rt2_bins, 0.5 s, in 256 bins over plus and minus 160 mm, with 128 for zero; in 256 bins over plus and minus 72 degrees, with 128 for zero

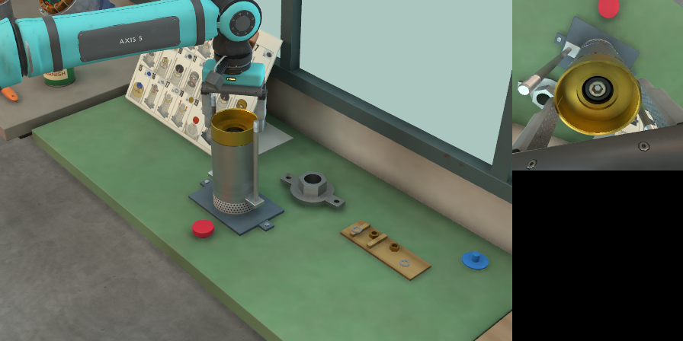R 828 -176 1001, 0 0 -100, -69 72 0, 91. Camera 85 -1229 1779, 50 66 -57, 80 -60 0

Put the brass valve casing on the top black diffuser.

0 128 129 127 128 128 128 9
